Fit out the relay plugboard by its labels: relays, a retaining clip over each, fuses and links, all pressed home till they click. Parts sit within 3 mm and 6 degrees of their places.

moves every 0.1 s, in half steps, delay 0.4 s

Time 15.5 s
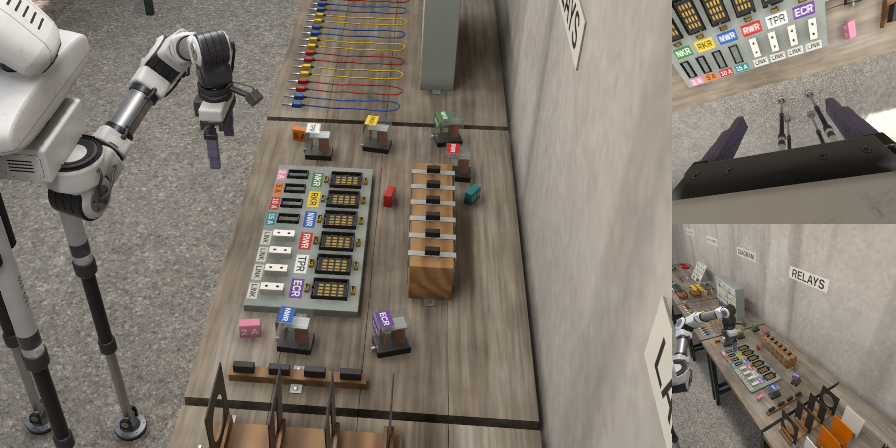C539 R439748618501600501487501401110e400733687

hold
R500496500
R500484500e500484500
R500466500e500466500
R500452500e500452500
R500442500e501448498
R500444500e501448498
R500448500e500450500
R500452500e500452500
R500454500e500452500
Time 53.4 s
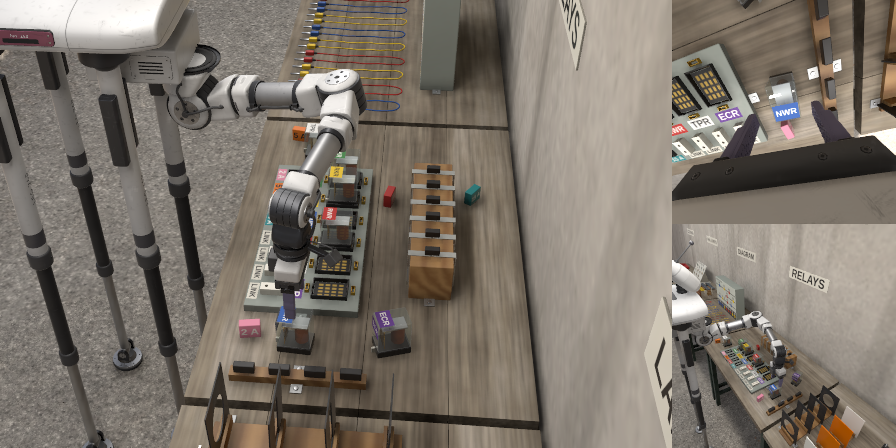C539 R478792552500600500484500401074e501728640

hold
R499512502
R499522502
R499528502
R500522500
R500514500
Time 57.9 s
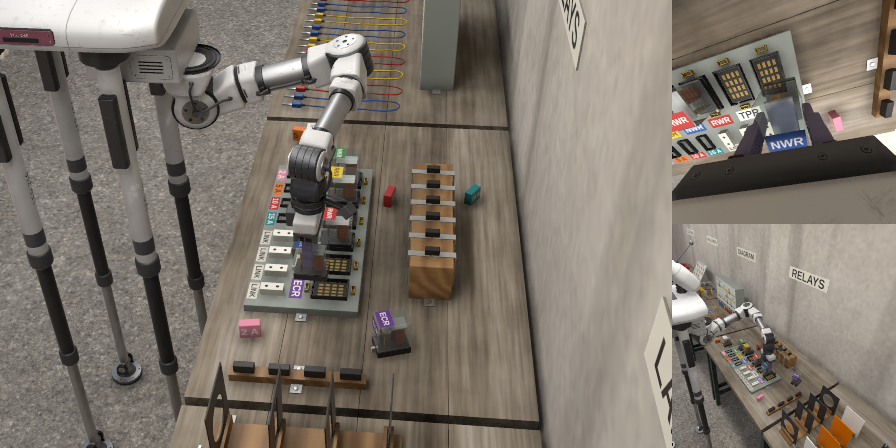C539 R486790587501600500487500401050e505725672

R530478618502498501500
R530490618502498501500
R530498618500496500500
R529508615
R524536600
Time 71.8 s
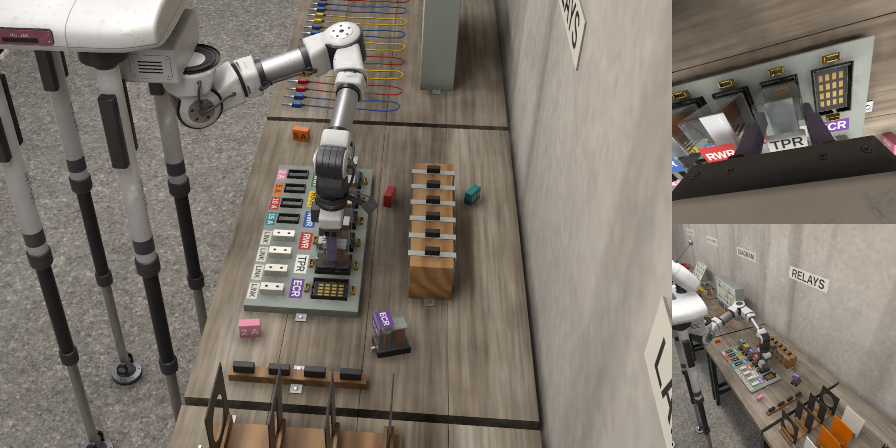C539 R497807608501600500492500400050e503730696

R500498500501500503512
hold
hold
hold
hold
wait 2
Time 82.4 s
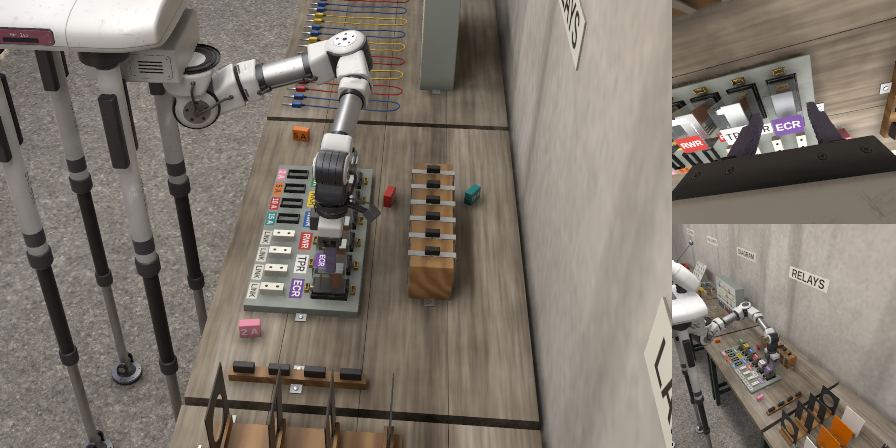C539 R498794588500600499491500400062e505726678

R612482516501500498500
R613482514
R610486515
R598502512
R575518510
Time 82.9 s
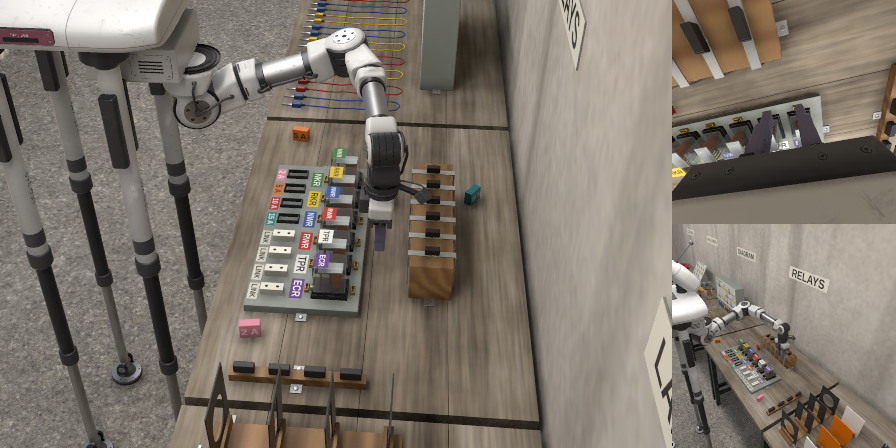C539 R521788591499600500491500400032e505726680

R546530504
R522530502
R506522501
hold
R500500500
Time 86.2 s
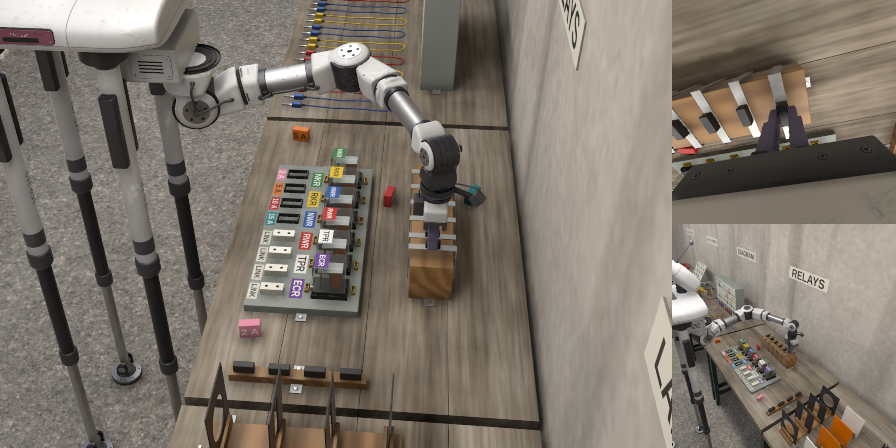C539 R549790596500600500491500400013e507731676

R411454489
R394480486e486468524
R385496485
R384500484e496494514
R384500484e505512508
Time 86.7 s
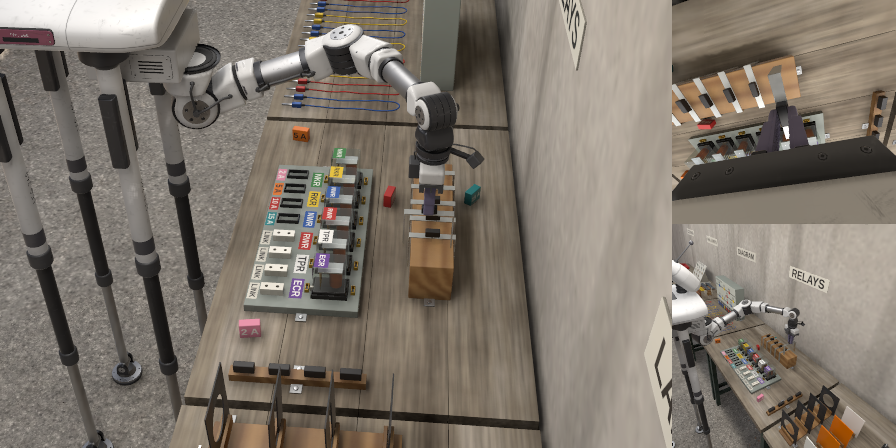C539 R543767595500600500491500400013e504720675

R384502484
R388510484
R394524486
R426560491
R461592495
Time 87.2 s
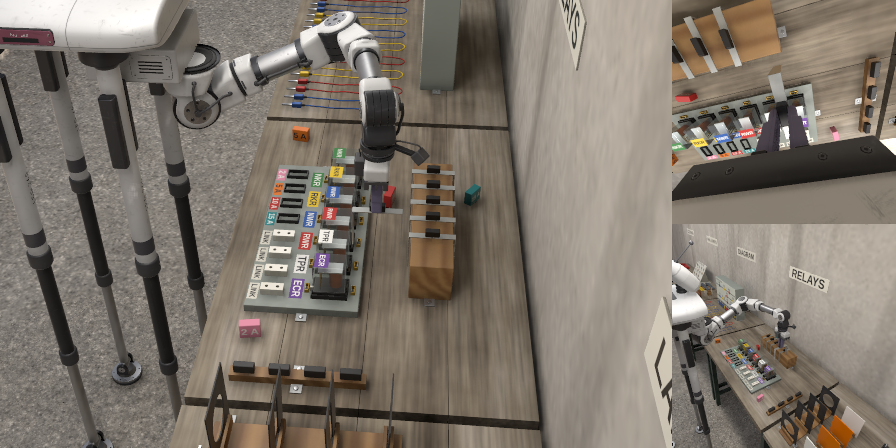C539 R516764591501600500491500400013e502716680

R488602497
R497588498
R500564500
R499544502
R500522500
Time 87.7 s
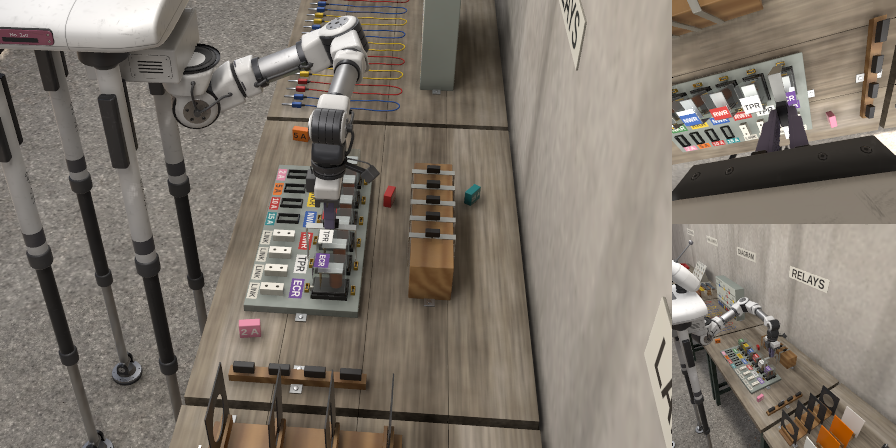C539 R495775588501600500491500400013e503718678

R500508500
hold
hold
hold
R499506502
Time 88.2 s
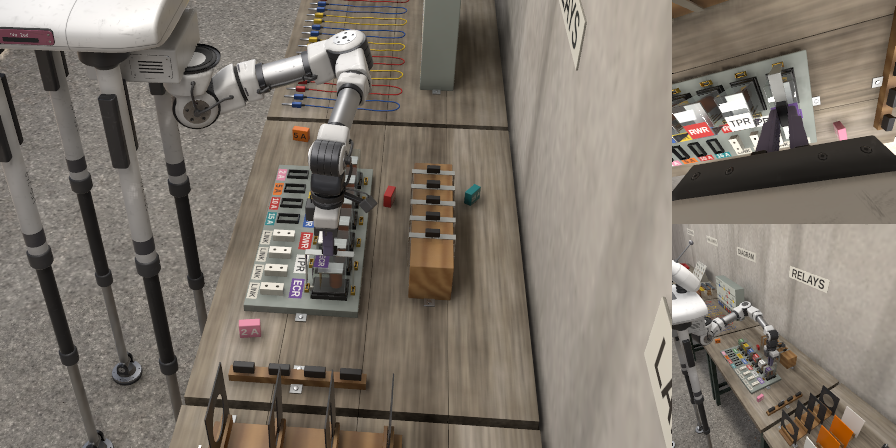C539 R495790588500600500491500400013e505725677

R499512502
R499516502
R500518500
R500524500
R500528500
R500528500
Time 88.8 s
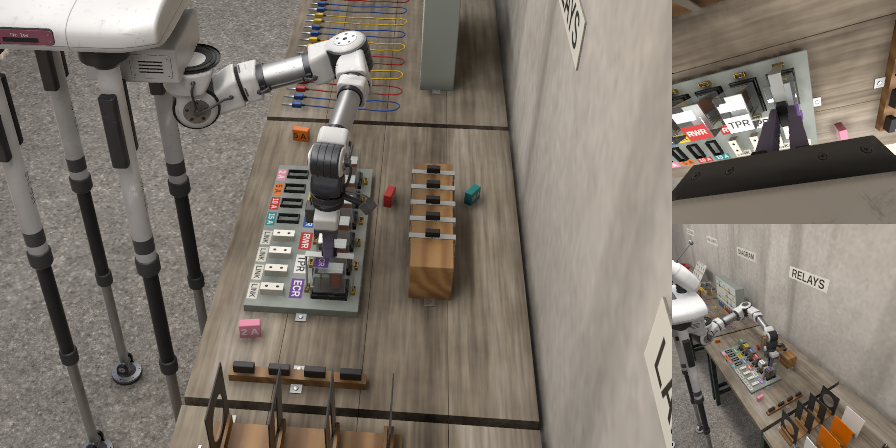C539 R495792588500600500491500400013e506726678

R500534500
R502536501
R500532500
R502518501
R502504501
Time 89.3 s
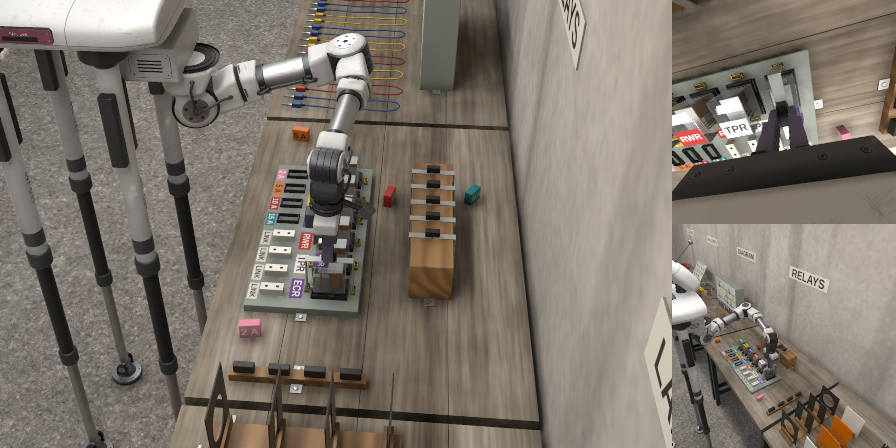C539 R494795588501600500491500400013e506728677

R502498501
hold
R500496500
hold
hold
R500498500502500501515
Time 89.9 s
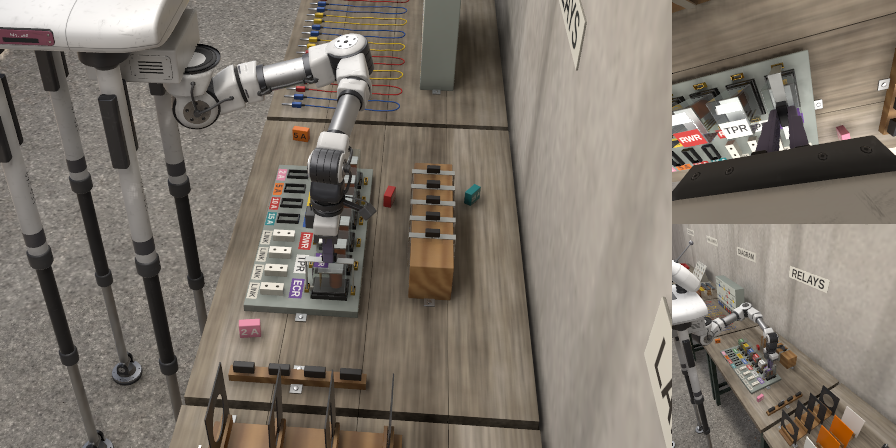C539 R495795588501600500491500400013e506728677

hold
hold
hold
R500502500
hold
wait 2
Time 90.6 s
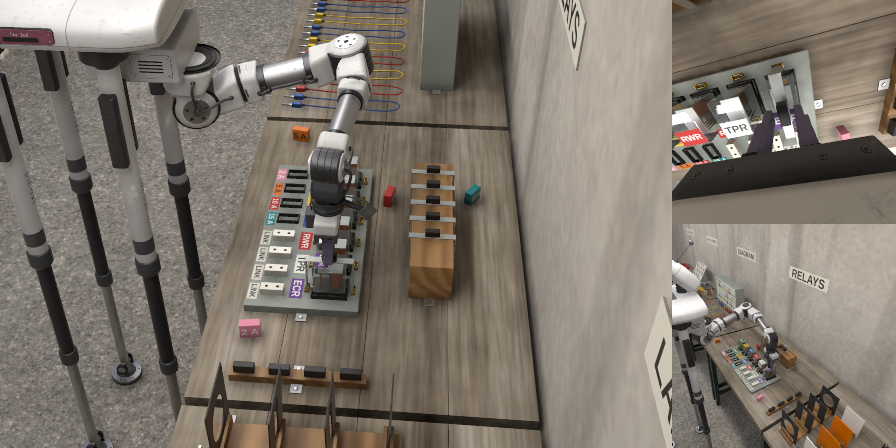C539 R495795588500600500491500400028e506727677

hold
R507486504
R516470508500500500504
R540464515
R561470523
R581480532
R592488537
R599492538
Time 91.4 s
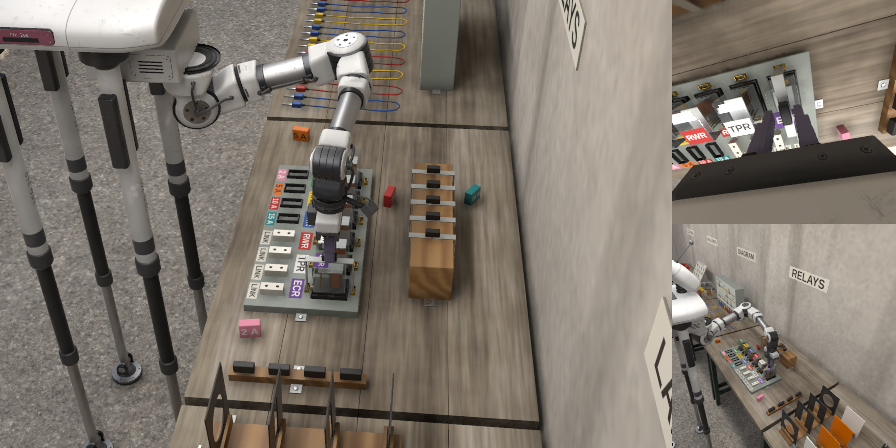C539 R496792589500600500491500400028e506726678

R600494539
R600494539498500499500
R600494539
R600492539
R597494540
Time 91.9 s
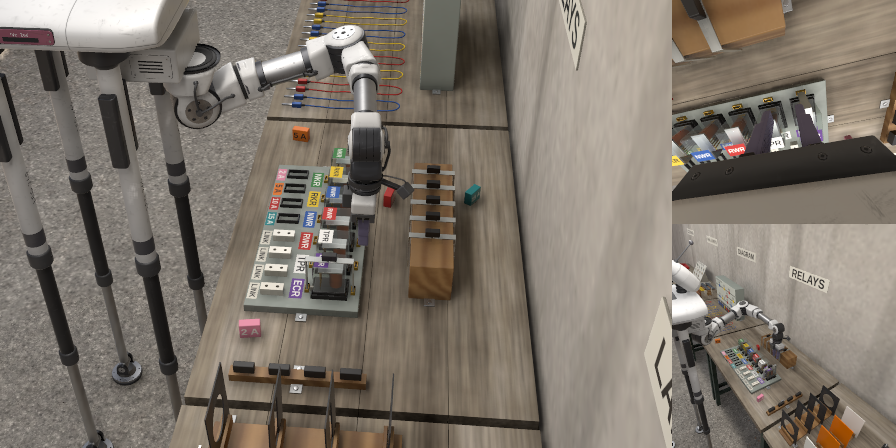C539 R515787596500600500491500400032e504726686

R584506534
R570520528
R544528517
R523528509
R506518501
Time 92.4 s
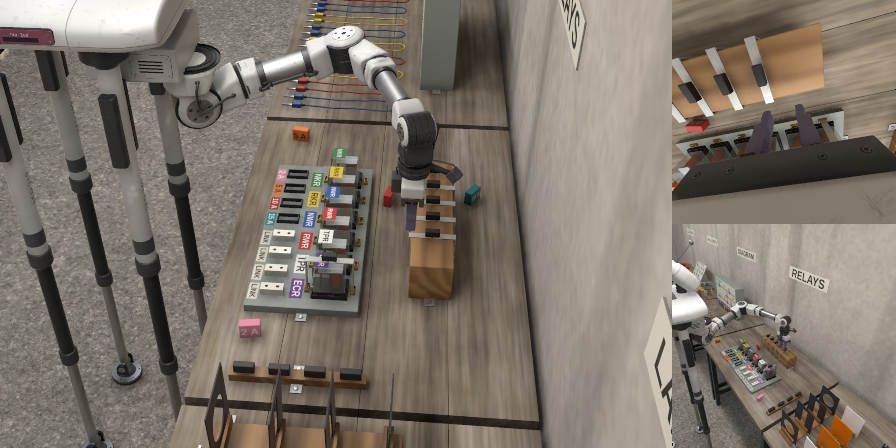C539 R540785606500600499491499400032e504729690

hold
hold
hold
hold
R499514502
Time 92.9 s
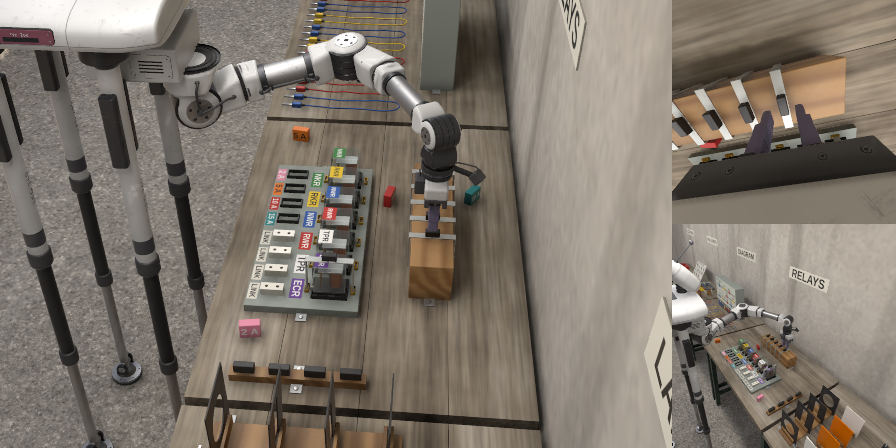C539 R550790611500600500491500400032e505733689

R499526502
R499536502
R500532500
R500520500
R500508500
hold
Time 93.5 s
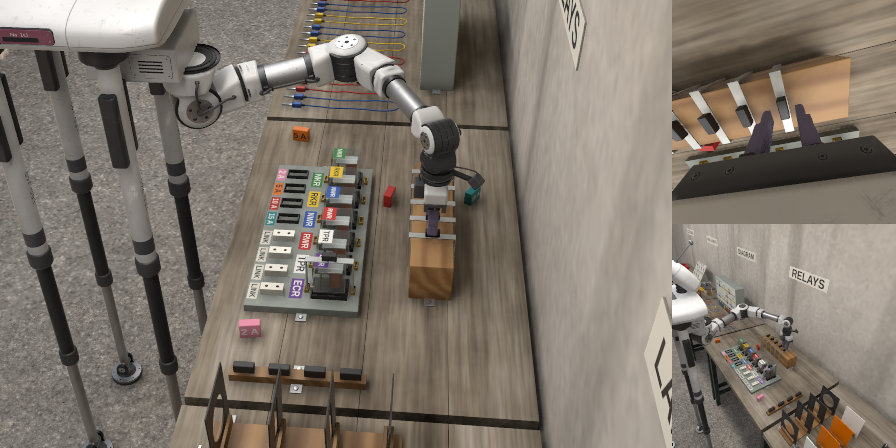C539 R550794611500600500491500400032e505734689

R500500500500500500468
R500500500
hold
hold
hold
hold
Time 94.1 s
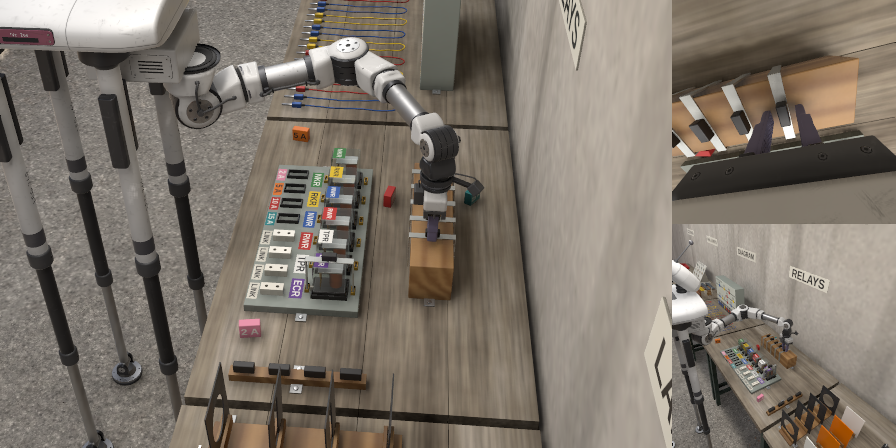C539 R550797611500600500491500400031e506736690

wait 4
R500482500
R500462500
R500434500
R500418500
R502398501
R496392500
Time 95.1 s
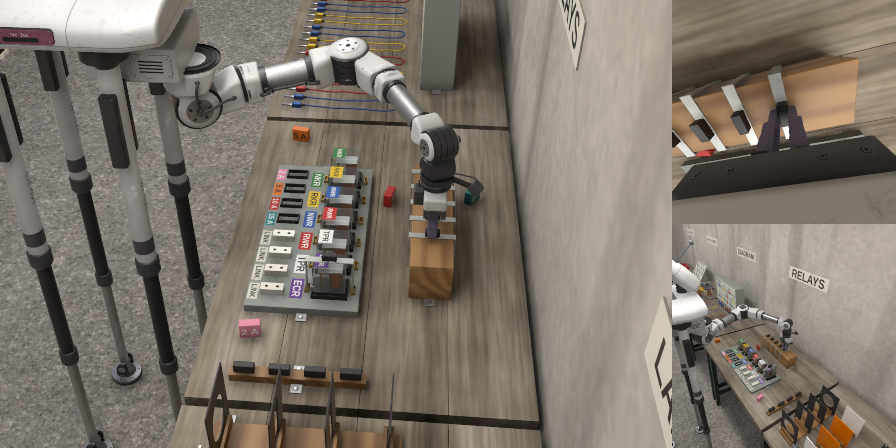C539 R550796611500600500491500400013e506736690

R472402497
R444422497
R413452497
R395478496
R386496495
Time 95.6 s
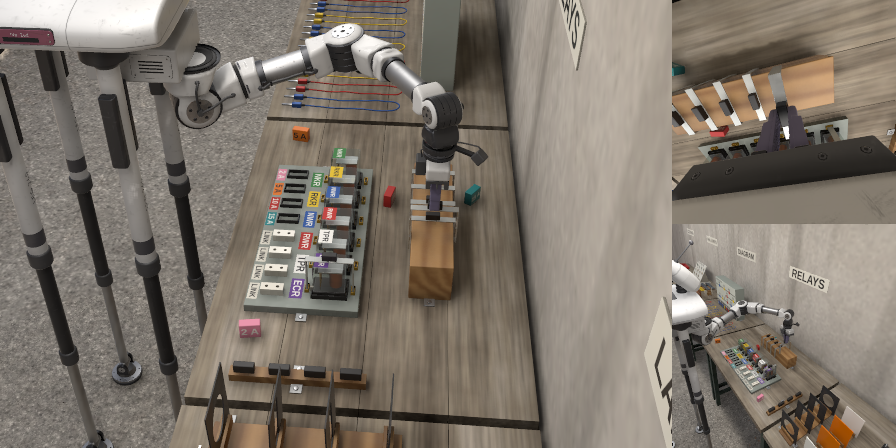C539 R550775611500600499491499400013e504726688

R385498494e482476526
R382498495
R382502495e495502516
R385512494e507524509
R396528494
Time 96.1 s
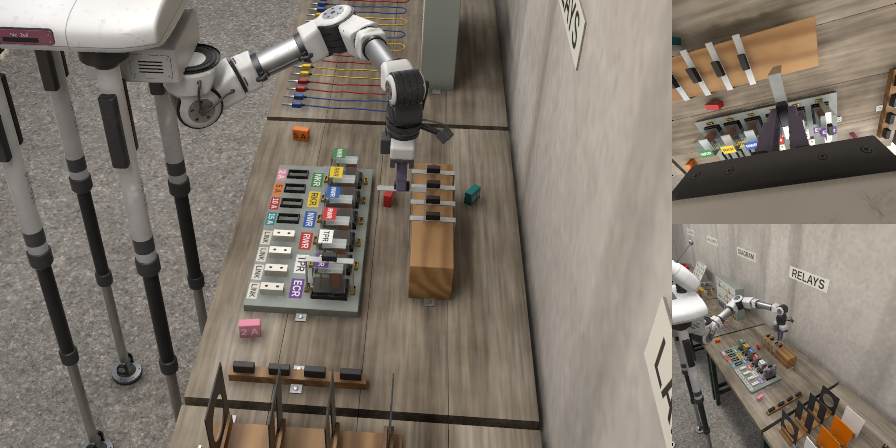C539 R529764610501600500491500400013e500718695

R428562496
R462590498
R487600499
R498590499
R500566500
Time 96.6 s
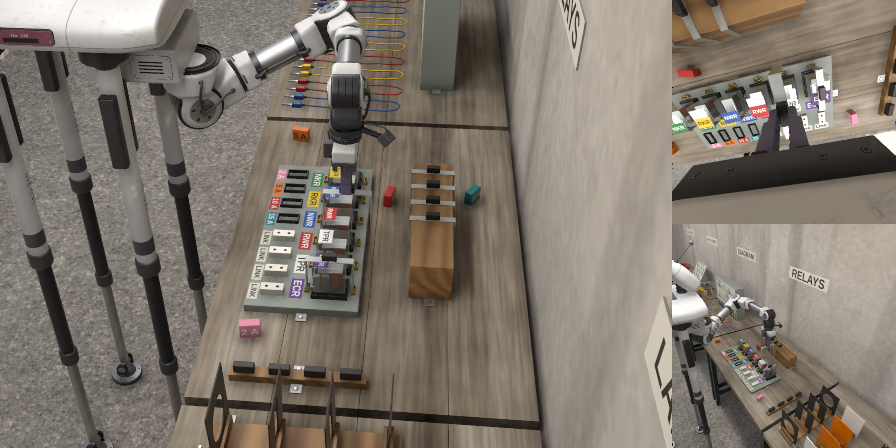C539 R501767608501600500491500400013e498718698

R498544499
R498520499
R500508500
hold
hold
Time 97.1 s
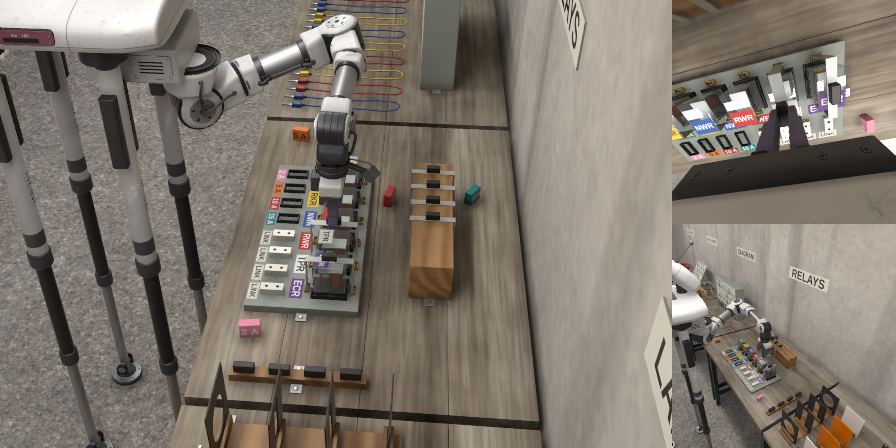C539 R497788608500600500491500400013e501726698

hold
R499504502
R499512502
R499516502
R499518502
R500522500
R500528500
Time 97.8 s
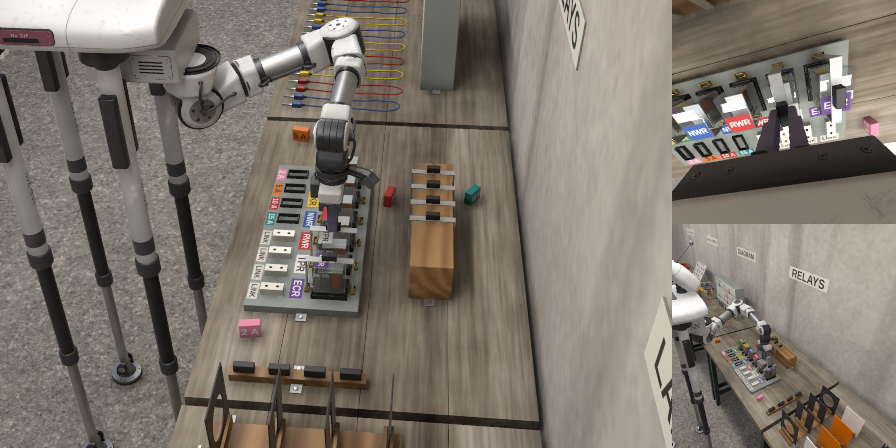C539 R496791608500600500491500400013e501728698

R500528500
R499532502
R499534502
R499532502
R499518502
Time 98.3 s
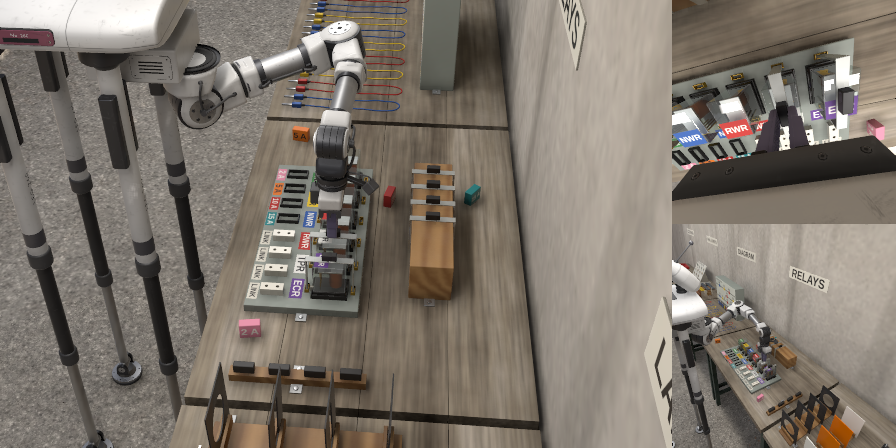C539 R496795608500600500491500400013e502730698

R499504502
R499498502
hold
R499496502
hold
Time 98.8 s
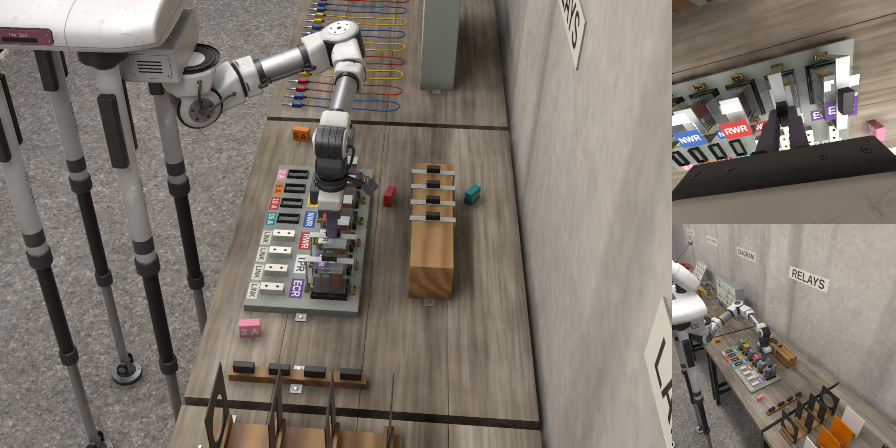C539 R496795608501600499491499400013e502730698

hold
R499498502502500501515
hold
hold
hold
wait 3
